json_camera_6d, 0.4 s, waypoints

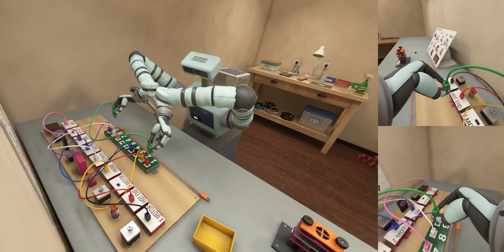R -354 -72 822, -55 83 -12, -74 -41 53, 5, tips 13 27 104, 14 50 105, 6 38 53. L -125 72 576, -55 83 -12, -74 -41 54, 4, tips 13 -27 105, 13 -50 106, 5 -38 53. Base. Camera 565, 12 -85 -51
{"right": {"position": [-0.354, -0.072, 0.822], "rotation": [-0.391, -0.375, -0.840, -0.740, -0.415, 0.530], "gripper": 0.005, "thumb": [0.013, 0.027, 0.104], "index": [0.014, 0.050, 0.105], "middle": [0.006, 0.038, 0.053]}, "left": {"position": [-0.125, 0.072, 0.576], "rotation": [-0.395, -0.381, -0.836, -0.735, -0.415, 0.536], "gripper": 0.004, "thumb": [0.013, -0.027, 0.105], "index": [0.013, -0.050, 0.106], "middle": [0.005, -0.038, 0.053]}, "base": [0.000, 0.000, 0.000]}

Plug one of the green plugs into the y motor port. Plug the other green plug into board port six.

{"right": {"position": [-0.352, -0.073, 0.821], "rotation": [-0.388, -0.376, -0.841, -0.739, -0.418, 0.528], "gripper": 0.000, "thumb": [0.015, 0.041, 0.100], "index": [0.016, 0.035, 0.100], "middle": [0.005, 0.037, 0.053]}, "left": {"position": [-0.121, 0.073, 0.577], "rotation": [-0.393, -0.383, -0.836, -0.735, -0.416, 0.536], "gripper": 0.000, "thumb": [0.014, -0.042, 0.100], "index": [0.016, -0.034, 0.100], "middle": [0.005, -0.037, 0.054]}, "base": [0.006, -0.007, 0.000]}
